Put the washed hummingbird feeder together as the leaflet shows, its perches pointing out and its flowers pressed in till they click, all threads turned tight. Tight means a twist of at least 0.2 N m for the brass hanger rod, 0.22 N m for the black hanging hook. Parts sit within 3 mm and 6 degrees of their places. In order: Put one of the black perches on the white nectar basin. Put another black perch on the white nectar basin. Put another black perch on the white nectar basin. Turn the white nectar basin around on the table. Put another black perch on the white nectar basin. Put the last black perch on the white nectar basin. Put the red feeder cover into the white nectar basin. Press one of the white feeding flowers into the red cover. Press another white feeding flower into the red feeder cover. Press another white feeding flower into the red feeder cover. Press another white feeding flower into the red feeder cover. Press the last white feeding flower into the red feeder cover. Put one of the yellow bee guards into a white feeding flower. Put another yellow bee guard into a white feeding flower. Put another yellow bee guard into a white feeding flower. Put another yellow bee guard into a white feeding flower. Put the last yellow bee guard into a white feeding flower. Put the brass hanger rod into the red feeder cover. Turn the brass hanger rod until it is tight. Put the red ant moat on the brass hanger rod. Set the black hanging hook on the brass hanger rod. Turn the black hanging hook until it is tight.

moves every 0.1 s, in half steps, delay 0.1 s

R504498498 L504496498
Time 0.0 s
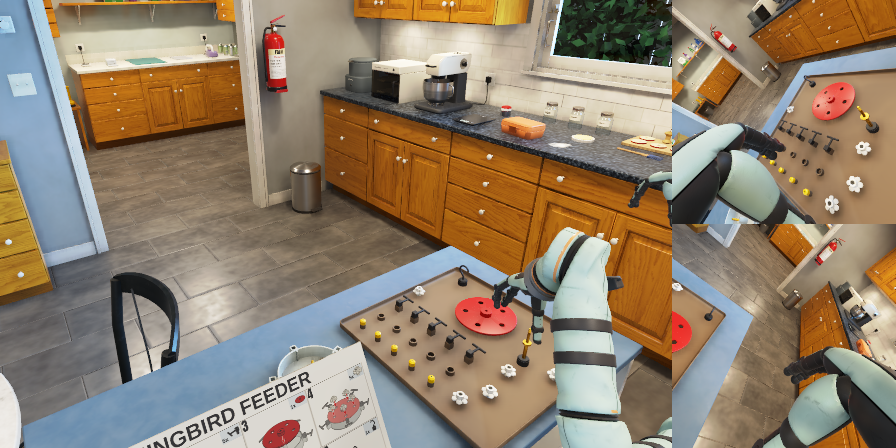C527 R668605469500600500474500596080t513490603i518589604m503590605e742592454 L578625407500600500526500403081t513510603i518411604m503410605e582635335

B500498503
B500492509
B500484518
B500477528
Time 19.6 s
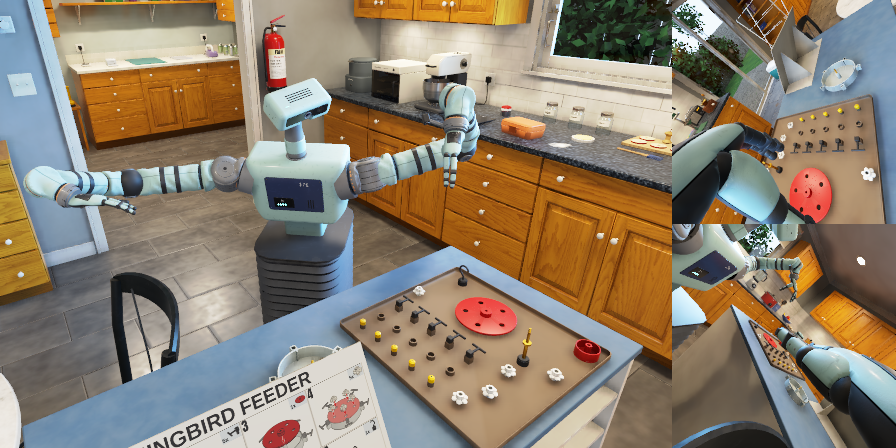C527 R351637525542591493589458486027t554583564i522619583m503626588e337633591 L573607529500600500516500599081t513510603i518411604m503410605e600610604

Rt495493506i493472520m500473515
Rt491481510i492445523m500431508
Rt483469508i495438515m501420479
Rt474463499i498452503m502442462
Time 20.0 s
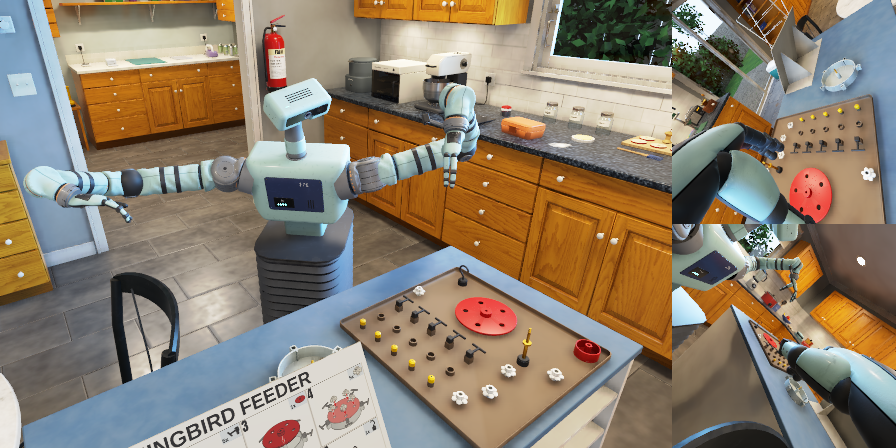C527 R351637525542591493589458486000t541567574i514570608m504559598e337633591 L573607529500600500516500599081t513510603i518411604m503410605e600610604

Rt478472494
Rt485481495i500491498
Ri500497499m500498494
Rt497496498i500496499m500500496
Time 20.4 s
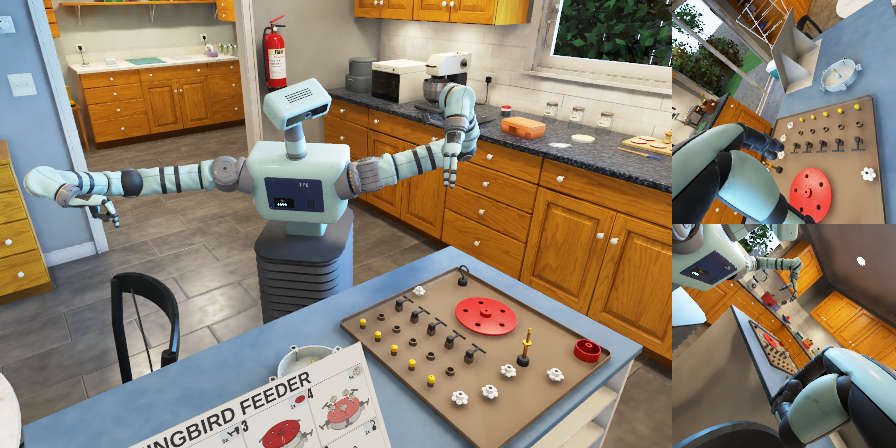C527 R351637525542591493589458486000t519539569i514545606m505536566e337633591 L573607529500600500516500599081t513510603i518411604m503410605e600610604

Lm500503500
Rt499499499i501496499 Li498500500m500520498
Li496500500m500543484
Li496500500m501547463
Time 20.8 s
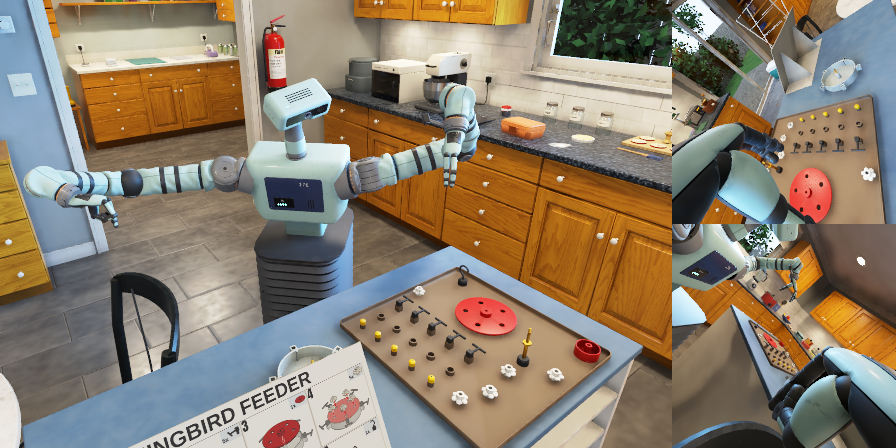C527 R351637525542591493589458486000t518537567i515540605m505537563e337633591 L573607529500600500516500599070t513510603i515411604m503444597e600610604

Li497500500m502529463
Lm501511477
hold
Lm500501495
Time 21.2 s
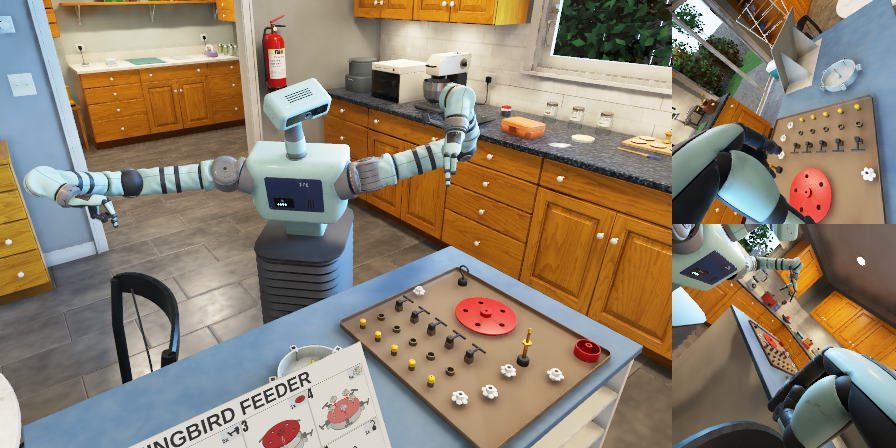C527 R351637525542591493589458486000t518537567i515540605m505537563e337633591 L573607529500600500516500599061t513510603i513411604m505463566e600610604

hold
hold
L502502501502498501500
L503506500502496504500e502508494
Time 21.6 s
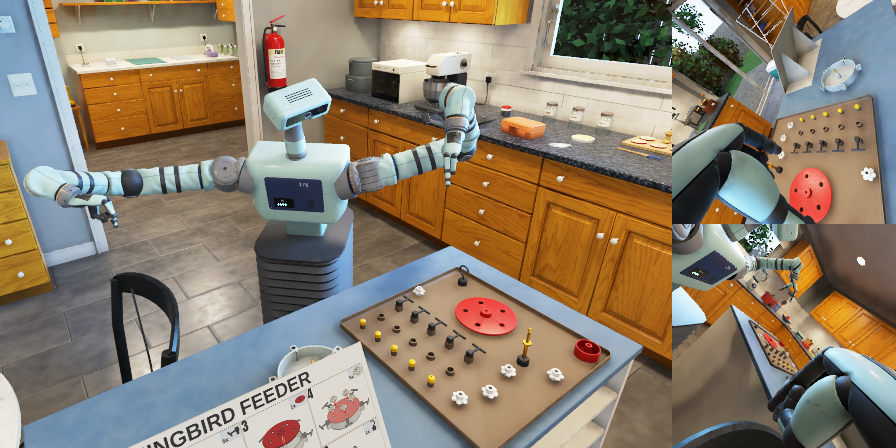C527 R351637525542591493589458486000t518537567i515540605m505537563e337633591 L573607529500600501516499599061t513511603i513411604m505463562e600610604

L504512498502494507500e504514491
L505516496504494508500e506518489
L506522495506492509500e506520489
L506528492507490510500e505524486
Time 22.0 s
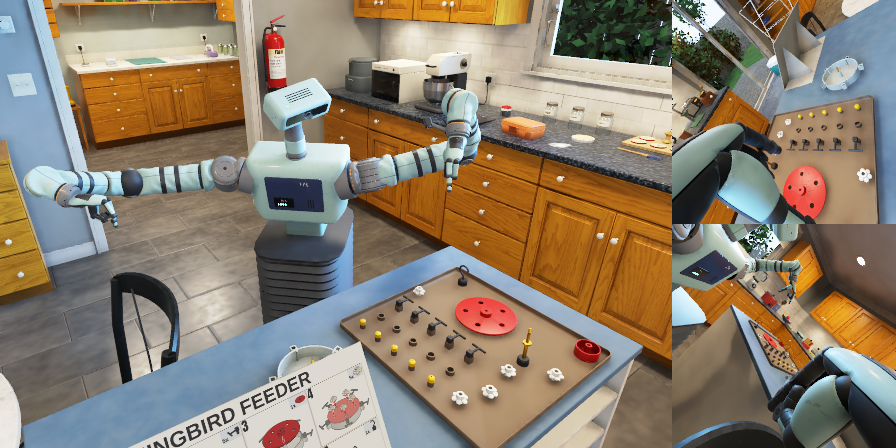C527 R351637525542591493589458486000t518537567i515540605m505537563e337633591 L573612528493600504511497599061t513511603i513411604m505463562e601614602

L503532490506488512500e506528482
L501536486508488513500e507534480
L498540483510488513500e505530476
L494542481512486514500e504532471
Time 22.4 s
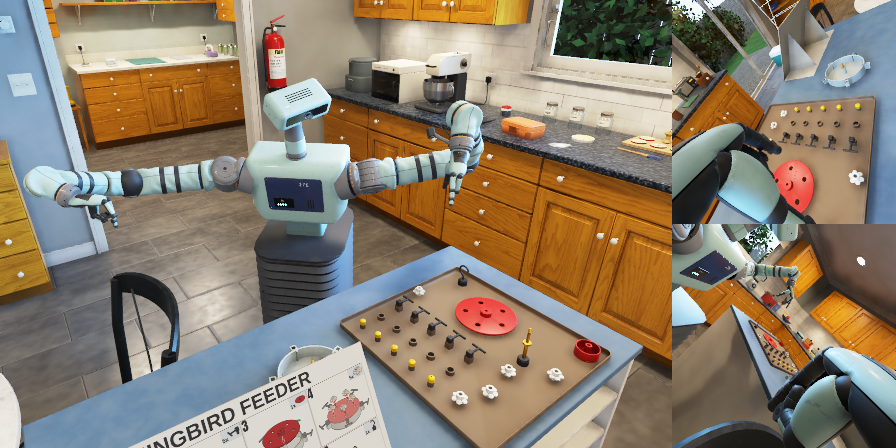C527 R351637525542591493589458486000t518537567i515540605m505537563e337633591 L573620525483598509502491600061t513511603i513411604m505463562e603620598

L487544478512486514500e503536465
L482546474512486514500e501536461
L477548470513486512500e499536457
L468546469514488511500e495528449
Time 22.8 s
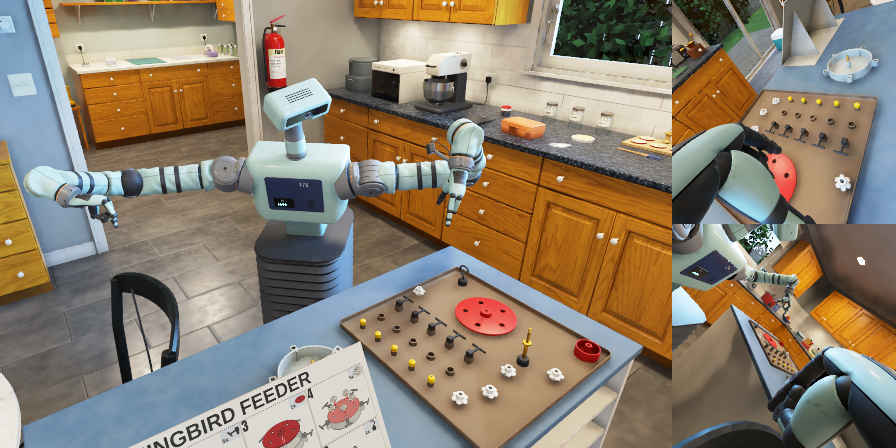C527 R351637525542591493589458486000t518537567i515540605m505537563e337633591 L569631519472594517493480598061t513511603i513411604m505463562e603628590

L462544467516488509500e493526445
L456542465515488506500e491522441
L451538466515488504500e490516440
Re502504497 L448534469512488501500e485514439
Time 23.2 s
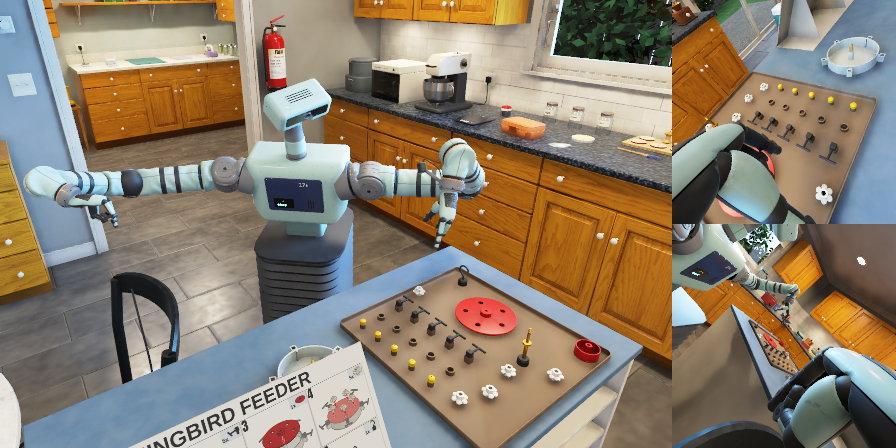C527 R351637525542591493590458486000t518537567i515540605m505537563e337633591 L559641511465590526485468593061t513511603i513411604m505463562e601633577

Re501500496 L447530468511488498500e481510438
L445522469511488496500e478500436
L447520471508486493500e477496440
L449514472506486489500e476486445
